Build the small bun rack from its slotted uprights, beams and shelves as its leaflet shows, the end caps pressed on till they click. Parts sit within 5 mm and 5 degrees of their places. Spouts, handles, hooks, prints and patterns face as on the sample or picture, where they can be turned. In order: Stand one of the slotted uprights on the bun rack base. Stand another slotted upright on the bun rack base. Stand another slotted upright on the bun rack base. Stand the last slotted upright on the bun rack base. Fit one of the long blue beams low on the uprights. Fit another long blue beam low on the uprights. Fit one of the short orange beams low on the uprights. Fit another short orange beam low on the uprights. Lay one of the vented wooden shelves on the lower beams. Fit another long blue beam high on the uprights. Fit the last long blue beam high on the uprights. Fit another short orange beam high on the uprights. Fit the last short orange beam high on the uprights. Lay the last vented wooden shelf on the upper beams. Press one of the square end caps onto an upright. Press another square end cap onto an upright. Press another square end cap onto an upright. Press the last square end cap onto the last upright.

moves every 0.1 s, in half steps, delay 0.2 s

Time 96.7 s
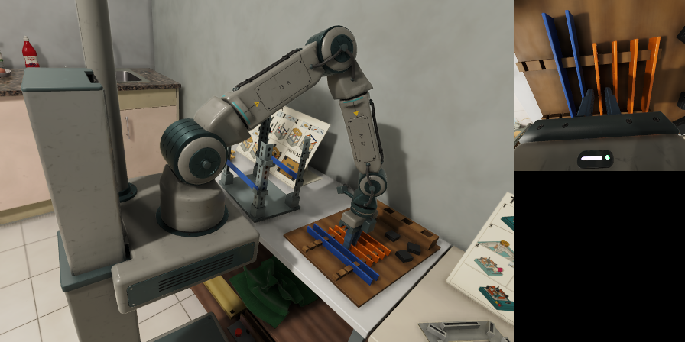C528 R593648417500600501582500557020e546514425

R500500500500500500480
hold
hold
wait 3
R500482498
R500464498500498500500
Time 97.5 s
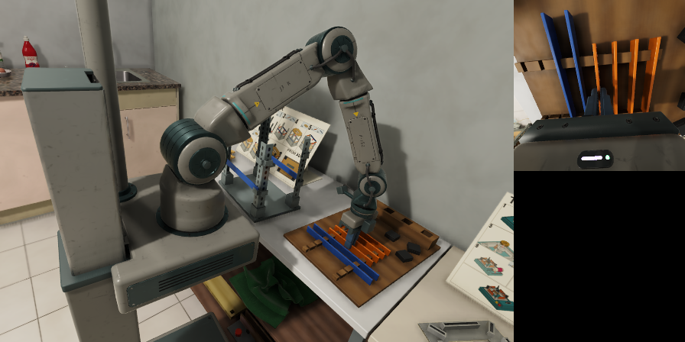C528 R593648417500600501582500557004e547514425

R496446501500488498500
R493438506500478498500
R484434510502470500500
R473436516502464500500e455450492
R466442522502462500500
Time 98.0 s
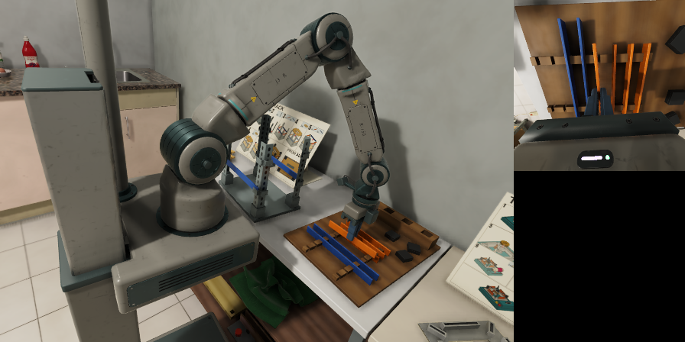C528 R591635418501600501573499568004e539504423

R459446528500460500500
R455452529500460500500
R451456530500460500500e453458476
R448462532500462500500e458460471
R448464534502462500500e460462468
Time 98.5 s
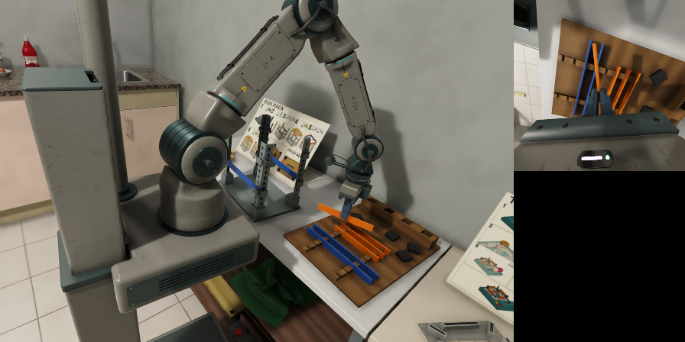C528 R580621425501600502545498589004e526492420

R447466537502460502500e459468474
R445470537502460502500e462472476
R443474538500460500500e466474477
R443478538500462500500e467478483
R443482540502462500500
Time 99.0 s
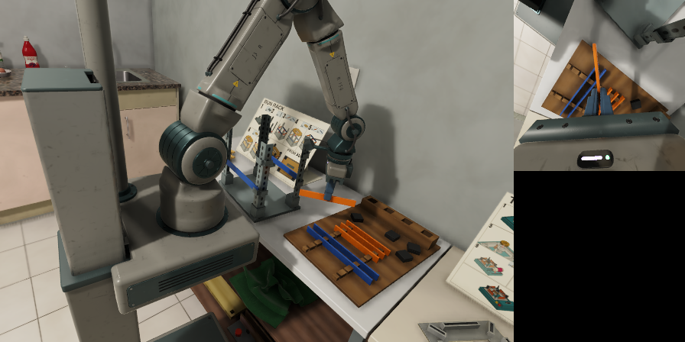C528 R568613433500600503515497599004e516483413

R442486542502460502500e474486485
R441490540502460502500
R443496540502462500500
R444506543500462500500e496498499
R446514543500462500500e510502500
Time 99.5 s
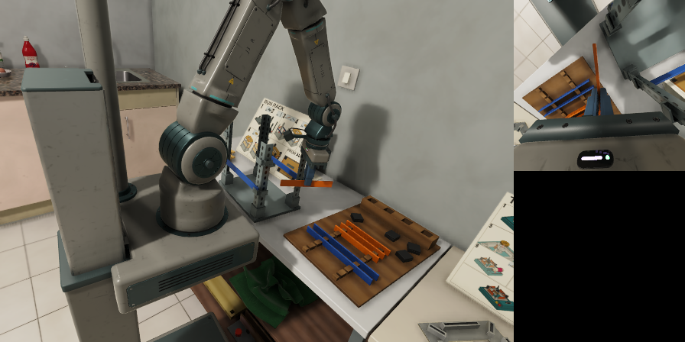C528 R552610443499600504479495598004e509479410

R456522539502464502500e521508503
R462526533502468502500e525512511
R473528527500476502500e527516512
R486526518500486500500e527516510
R494516508500494500500
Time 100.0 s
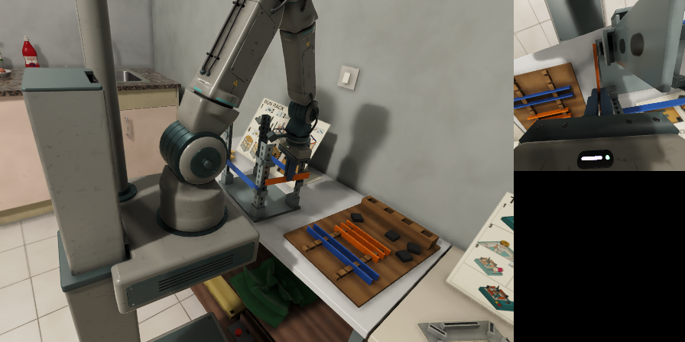C528 R540615454497600504449495586004e514482412

hold
hold
hold
hold
hold
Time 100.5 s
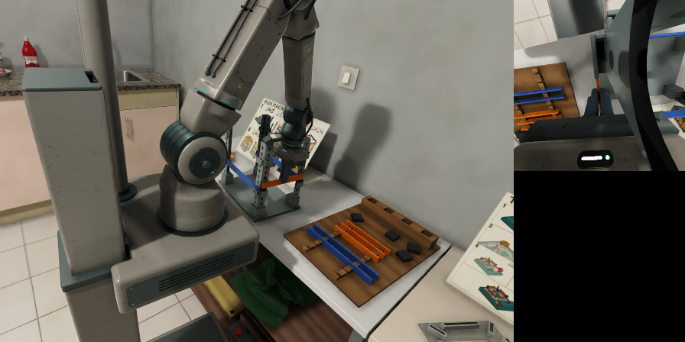C528 R539617455497600504447495584004e516483413

hold
R501502504
R500506508
R500510508
R499512504
R498514500
R498518500
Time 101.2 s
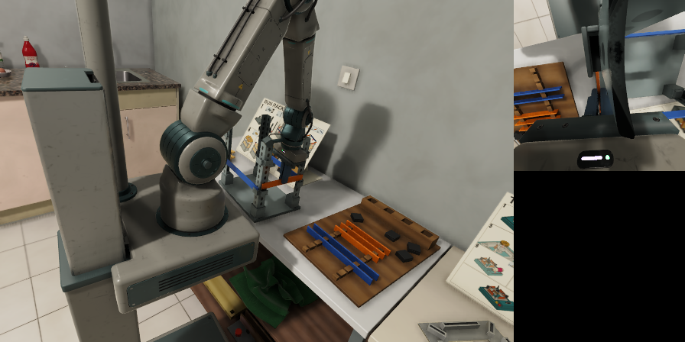C528 R539619456497600504447495585004e517484415

R500518500
R500516502502498500500
R500512500
R500510500e514508499
Re513506495
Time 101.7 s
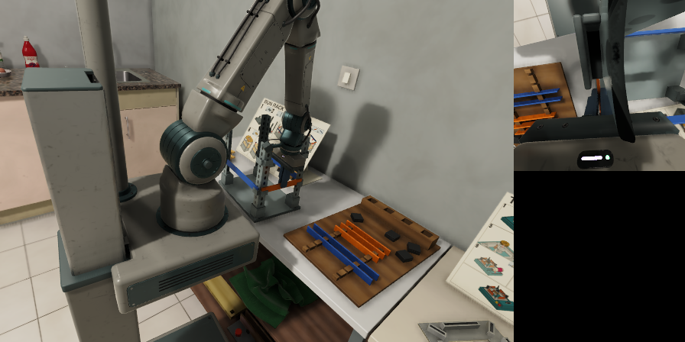C528 R539623456498600505446495584004e519486417

hold
hold
R498504500500500500516
hold
hold
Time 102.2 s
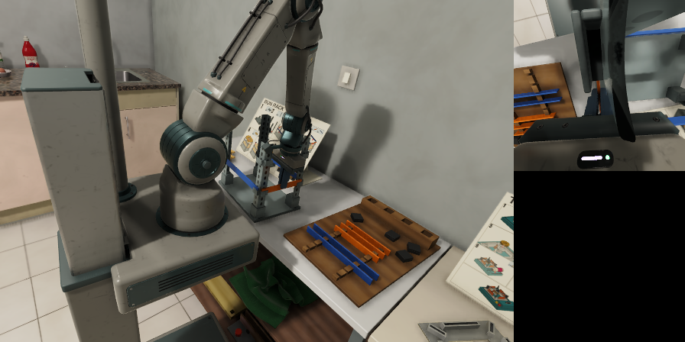C528 R539624456497600504446495584015e521487416

R502500500
hold
hold
hold
R500482498500502500500
R503466495500504500500
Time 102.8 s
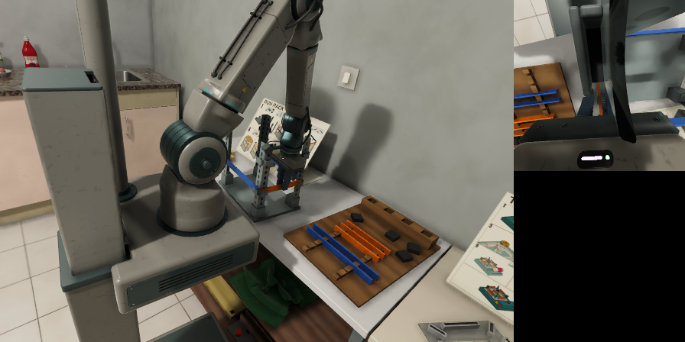C528 R539624456497600504446495584020e521487417

R512458483500514500500
R526460469500526500500
R540466458498536500500
R547472454498538500500
R553482453498538498500
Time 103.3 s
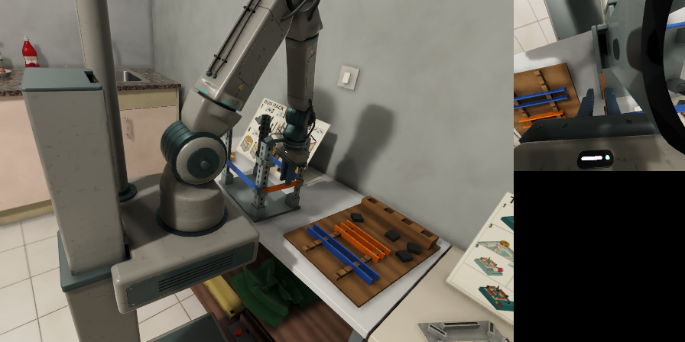C528 R543616452498600505458495591020e516482408

R555490455500538498500
R560496456498538500500
R562500459498538500500
R563506463498540500500
R562510465498538498500
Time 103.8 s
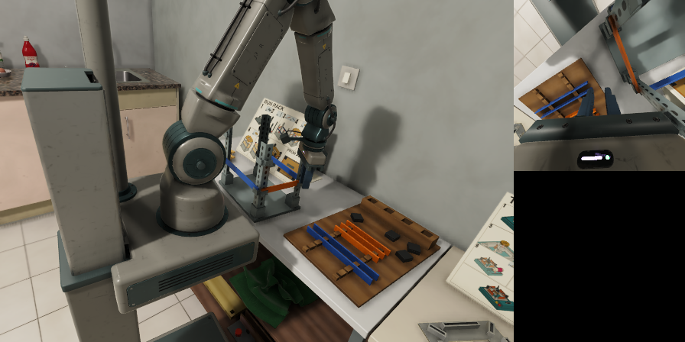C528 R557612440499600504491496600020e519482403

R564512467498538498500e528516506
R565516469500538500500e532520507
R565520471500538500500
R566524473498538500500
R564526475498538500500
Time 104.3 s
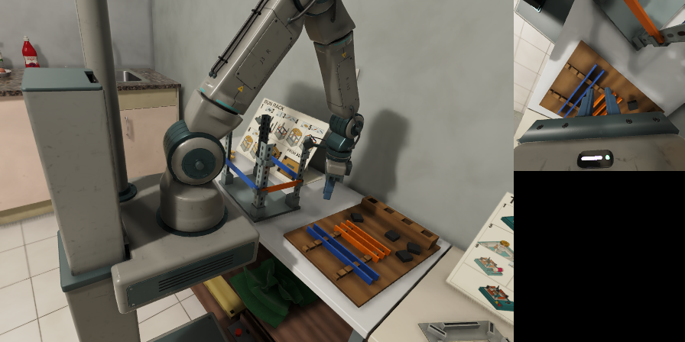C528 R575616430500600503529497596020e527487404

R562530476498538500500
R558534476500538498500
R556540477500538498500
R550546478498538500500
R545552480498538500500
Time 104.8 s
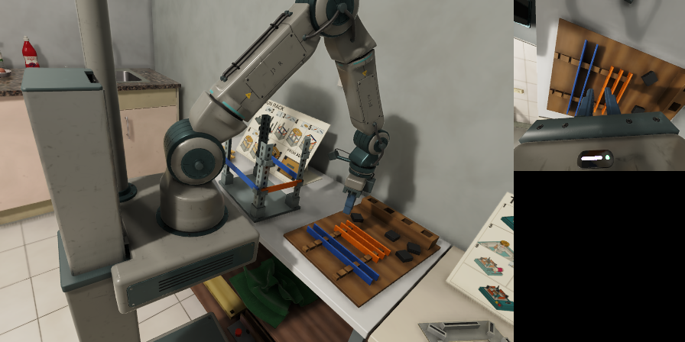C528 R591624424501600501560499580020e539496406

R533554484500534500500
R523550491500530500500
R511542493500522500500
R504534499500514500500
R500520498500508500500
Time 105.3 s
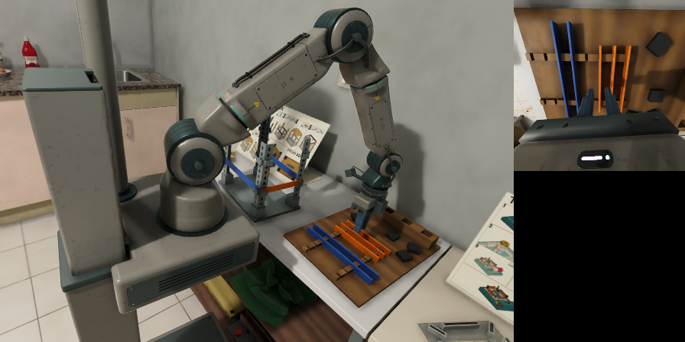C528 R599636421500600500579500561020e548507409

R500506500
hold
hold
hold
R498514500
R497526503
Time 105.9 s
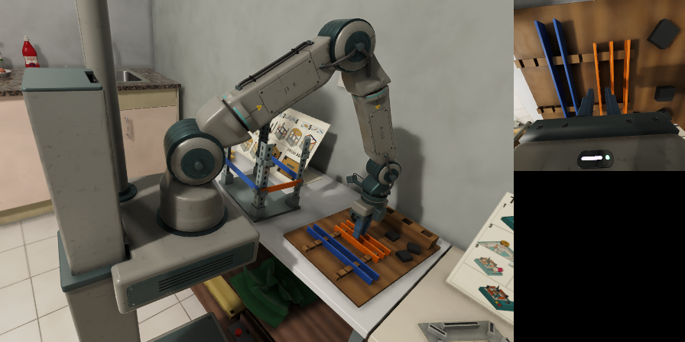C528 R599640421500600501582500557020e549508410

R497532503
R498528502
R498524500
R500518500
hold
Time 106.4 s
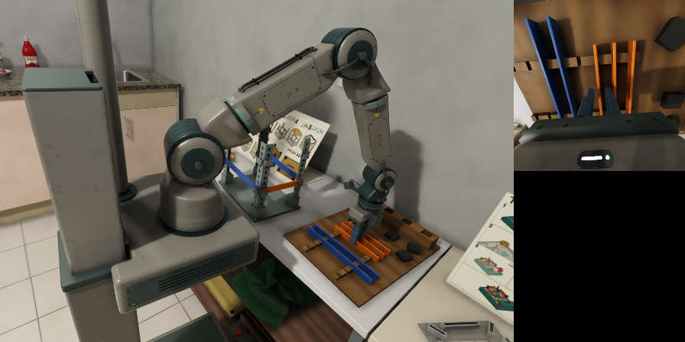C528 R598647421500600500582500557020e552513411

hold
R500500500500500500480
hold
hold
hold
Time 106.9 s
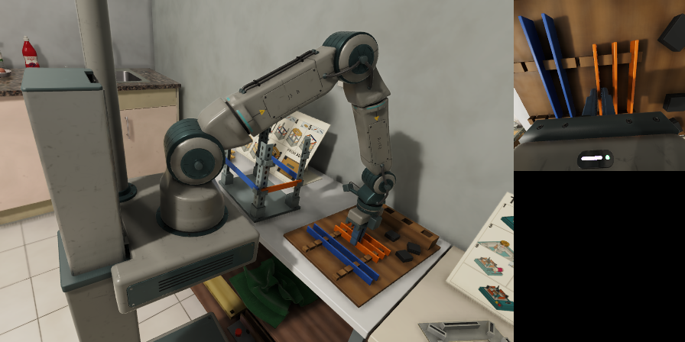C528 R599648421500600500582500557004e553514411

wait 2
R500482500
R500462500500502500500
R498436500500506500500e466458504
R497420505500512500500
R493404516500520498500
R487394525500526498500
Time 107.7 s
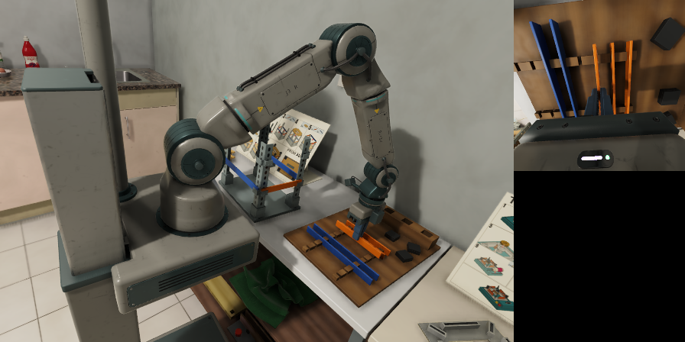C528 R599639421500600501584500555004e547506411

R479394542500526500500
R475400551500526500500
R469410560500526500500
R464416568500526500500
R460422575500526500500
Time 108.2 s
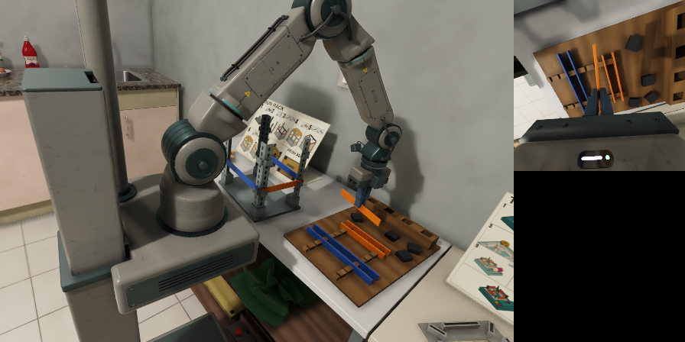C528 R594612431501600501594499535004e529491414

R459428579502526500500
R455434582502526500500
R451438583500526500500
R448442586500526498500e448486524
R446446586500528498500e450488524
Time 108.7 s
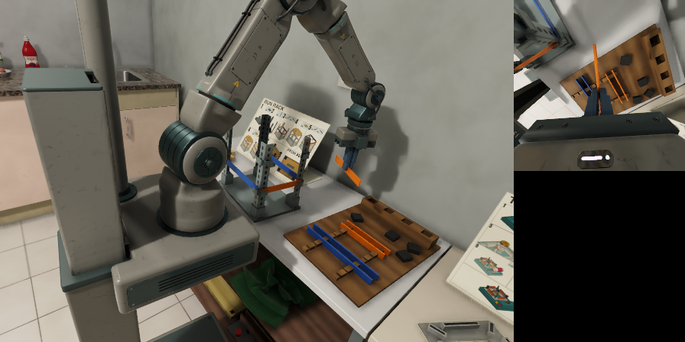C528 R582593451502600501599498512004e514484418

R444450587500528500500e455492520
R441454585500526500500
R438458586500526500500
R434460587500526500500
R432464587502526500500
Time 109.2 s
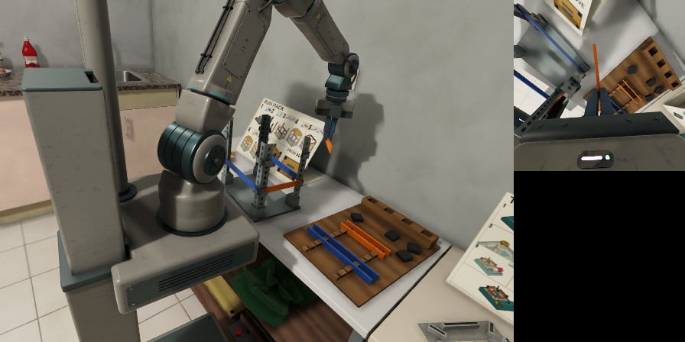C528 R567580473503600500599497488004e503482424

R429468586502526500500
R427472582500526500500
R422478581500526498500
R420486580500526498500
R415490577500528500500e463514537
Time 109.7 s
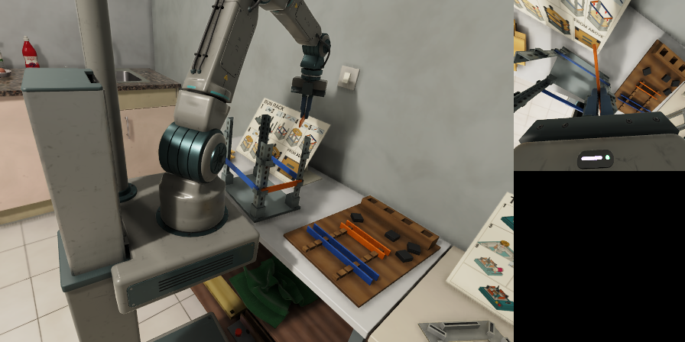C528 R549571495503600499594497465004e495484430

R412498573500528500500e462518539
R409508570500526500500e461520538
R408522564500526500500
R408534556502526500500
R409552543502526500500
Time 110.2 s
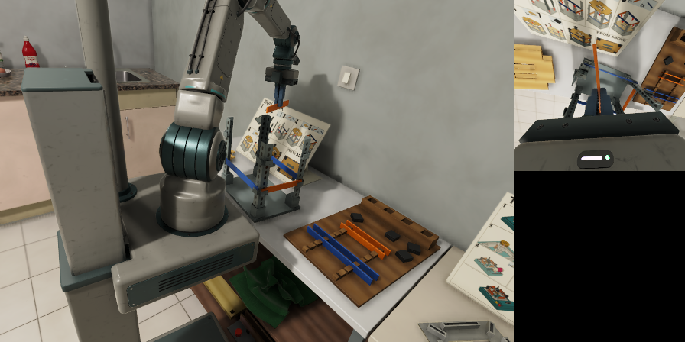C528 R525571515503600498583496444004e485489440

R415568532500526500500
R428584516500526500500
R443596503500526500500
R462602484500526500500
R478604474500524500500
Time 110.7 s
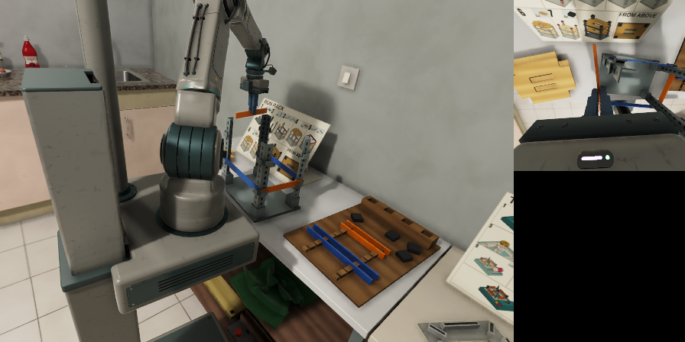C528 R503590523503600496565495424004e476495448

R495598468500518500500
R505586466500512500500
R511564469e499514515
R513544476
R508524488
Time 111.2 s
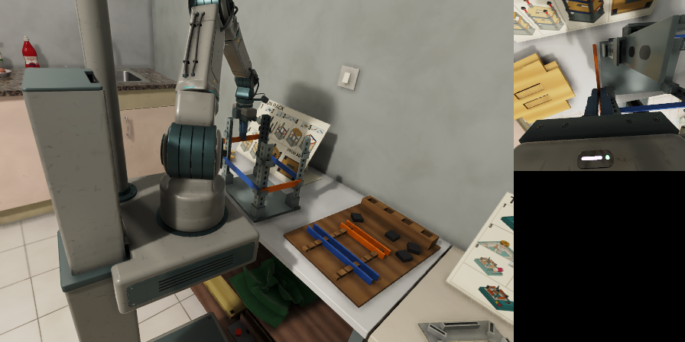C528 R501613516503600496554495416004e474500453

hold
hold
hold
hold
hold
hold
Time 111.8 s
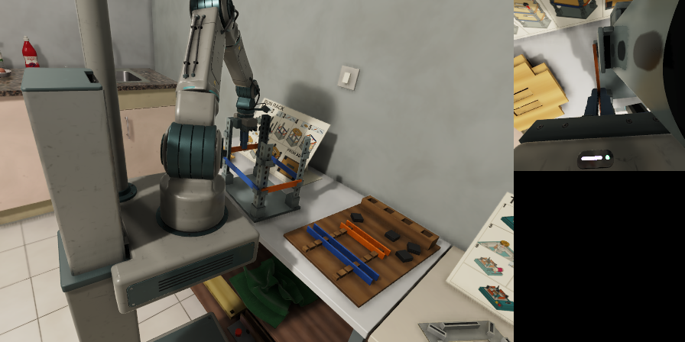C528 R502617514503600496554495416004e474501454

R503502495
R504504491
R504508491
R503512493
R502516498
R502518498
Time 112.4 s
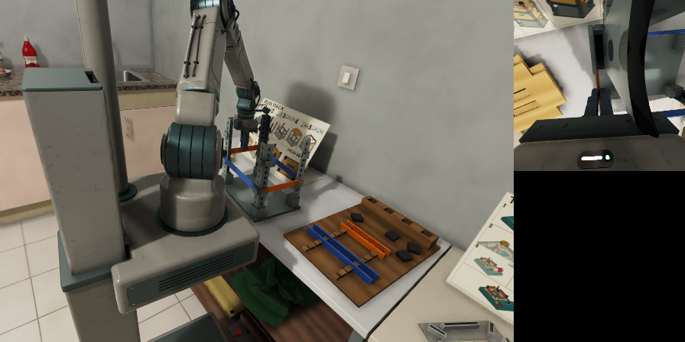C528 R503619513503600496554495416004e475501454

R500518500
R500516500
R500512500
R500510500
hold
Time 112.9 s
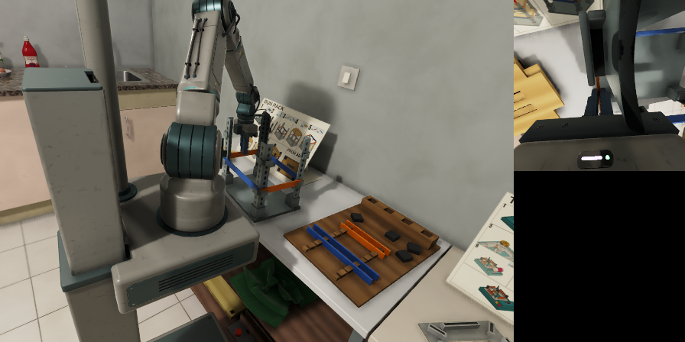C528 R503623512503600496554495416004e475503456

hold
hold
R500504498500500500516
hold
R500502500
hold
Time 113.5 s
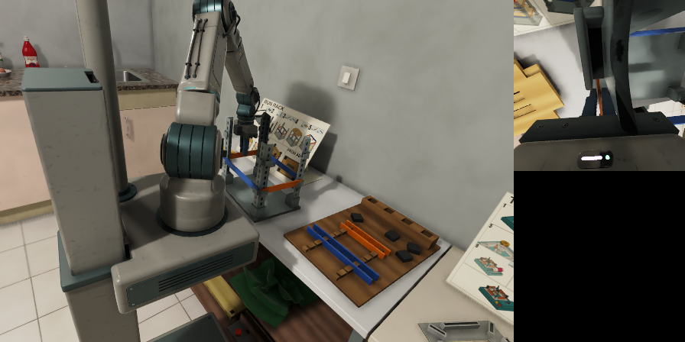C528 R503624512503600496554495416020e476503457

hold
hold
R498480500
R495460503500498500500
R484448512502488500500
R473450518500476500517
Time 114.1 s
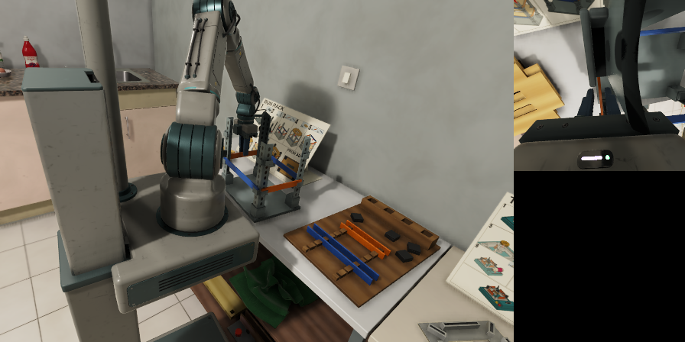C528 R502620513503600496554495416020e475501455

R467458526500466500500
R464468531500462502500
R461476538500460502500
R460482540500460500500
R460490542500460500500
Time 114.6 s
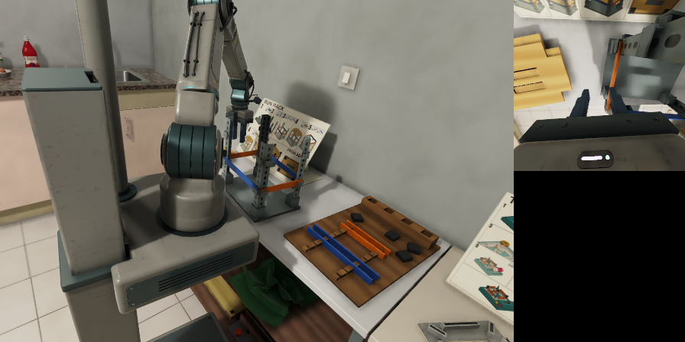C528 R493610521503600497578496438037e474499452

R458494542500460502500
R461500544500460502500
R461504546502458502500
R461508544500458500500
R463510543500460500500
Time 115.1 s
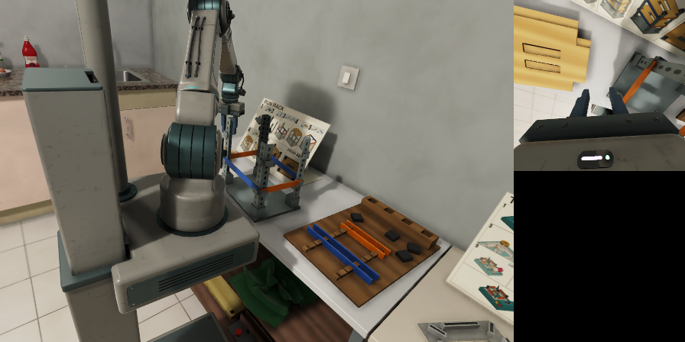C528 R483609531503600499594497467037e472503457

R463514543500460502500
R465518543500460502500
R467520542500460502500
R465524543500460502500
R466528541500460502500
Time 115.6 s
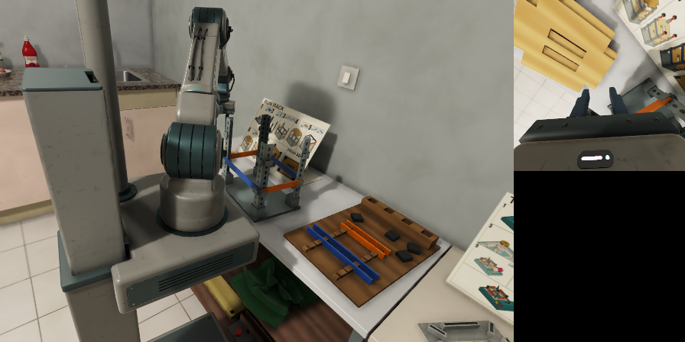C528 R473614543502600500600498506037e472513464

R468530540500460500500
R470532538500460500500
R469536536500460502500
R472542531500460502500
R474544531500460502500
